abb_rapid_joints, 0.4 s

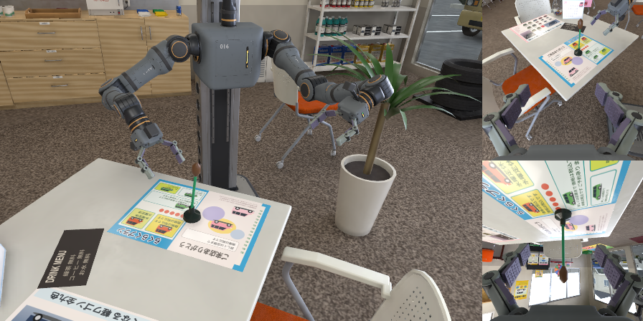R joints 8 60 103 79 -61 -23, 575 -348 132, 61 38 -70, -54 84 0, 106. L joints 63 8 50 64 -98 113, 689 96 249, 15 -85 -50, -98 -17 0, 106. Torso joints 568. Camera 1450 -440 688, -80 30 -51, 33 94 4
T_ROB_R: MoveAbsJ [7.8,59.9,103.4,78.8,-61.1,-23.0], vmax, fine, tool0;
T_ROB_R: g_MoveTo 105.5;
T_ROB_L: MoveAbsJ [63.4,8.1,49.8,64.5,-98.1,112.5], vmax, fine, tool0;
T_ROB_L: g_MoveTo 106.0;
Set_torso [568.2];

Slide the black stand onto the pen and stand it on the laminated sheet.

T_ROB_R: MoveAbsJ [7.5,61.2,103.5,80.3,-60.6,-23.1], vmax, fine, tool0;
T_ROB_L: MoveAbsJ [63.4,8.1,50.0,64.4,-98.1,112.6], vmax, fine, tool0;
